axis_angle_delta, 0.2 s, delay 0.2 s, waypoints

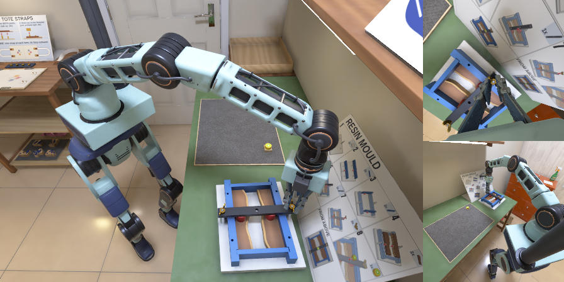R 694 165 107, 1 -1 -100, 98 21 0, 14. Base. Camera 765 -233 709, -49 52 -70, 76 65 -4

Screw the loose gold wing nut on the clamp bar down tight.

position: 0.1 0.3 0.1; rotation: 0.02 -0.01 -1.00 40.2; gripper: 5.2
base: 0.0 0.0 0.0
